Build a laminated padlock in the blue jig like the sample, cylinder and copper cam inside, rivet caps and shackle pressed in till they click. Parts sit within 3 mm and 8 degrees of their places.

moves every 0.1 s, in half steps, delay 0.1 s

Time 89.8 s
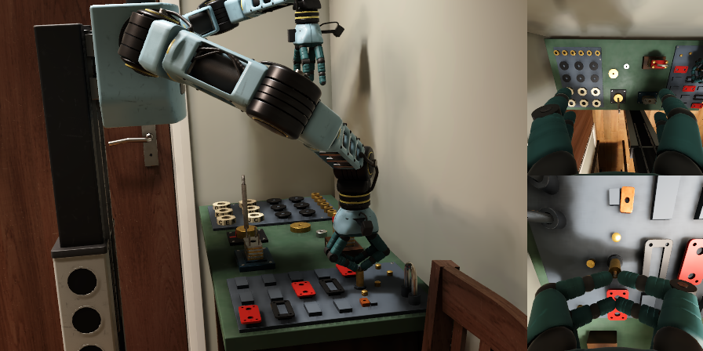C512 R540619556500600500401500484005t519490609i519511610m481507608r481493608e506527498 L525529658500600500516500401112t519566631i519434631m481434631r481566631e467487706

R473472522
R449464543i500492494m500496497
R424462565
R406460583
R397460590500500502500
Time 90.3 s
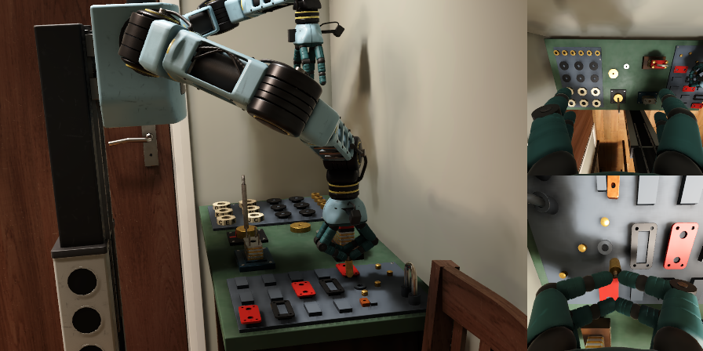C512 R532613564501600500401501484005t519490609i519511610m481506607r481494607e507526499 L525529658500600500516500401112t519566631i519434631m481434631r481566631e467487706

R394460595
R392460595e522512562
R392460595e524514573
R391460593
R391460593
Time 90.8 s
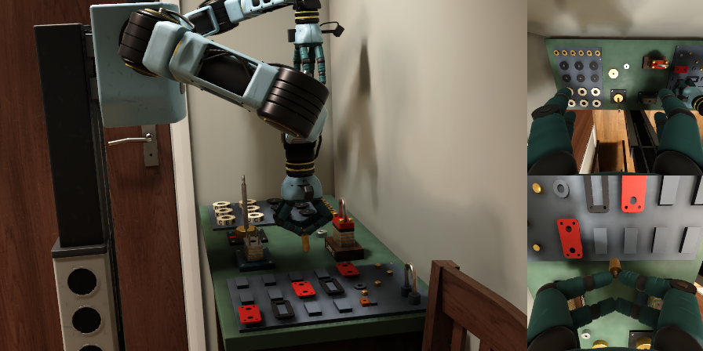C512 R513606582500600500401500484005t519490609i519511610m481506607r481494607e511529509 L525529658500600500516500401112t519566631i519434631m481434631r481566631e467487706

R391462593
R393470591
R408498579
R428528562
R455540538
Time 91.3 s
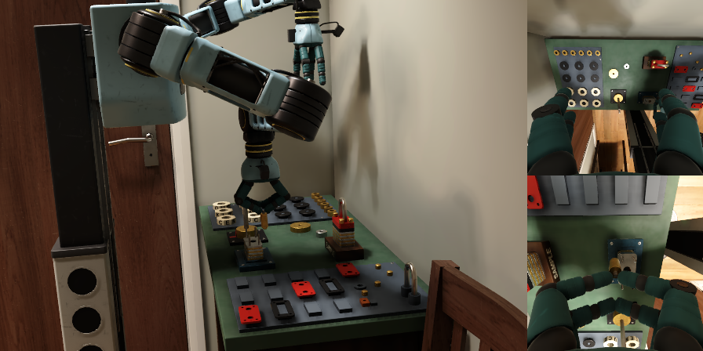C512 R490600602500600499401500484005t519490609i519511610m481506607r481494607e512535532 L525529658500600500516500401112t519566631i519434631m481434631r481566631e467487706

R476536517
R490524503
R496516499
hold
hold
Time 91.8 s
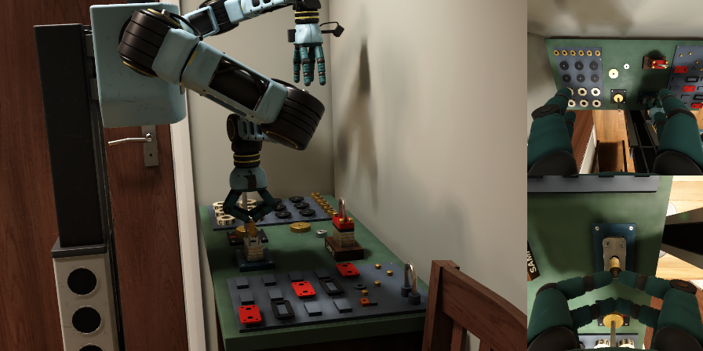C512 R486607606500600500401500484005t519490609i519511610m481506607r481494607e510538535 L525529658500600500516500401112t519566631i519434631m481434631r481566631e467487706

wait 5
R499500496
hold
hold
hold
hold
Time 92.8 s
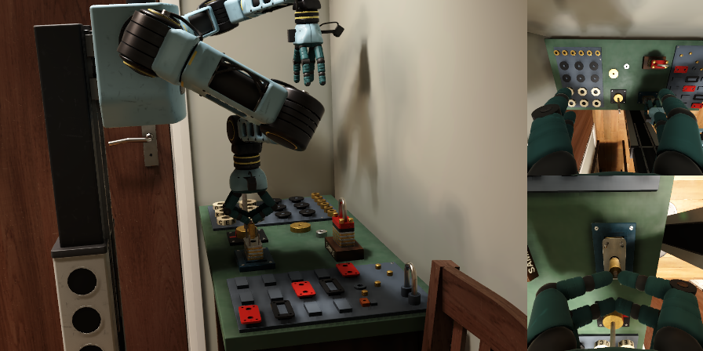C512 R486607606500600500401500484005t519490609i519511610m481506607r481494607e510538535 L525529658500600500516500401112t519566631i519434631m481434631r481566631e467487706

R500502498
R498506498
R498510500
R498512500
R498512500
R498514498
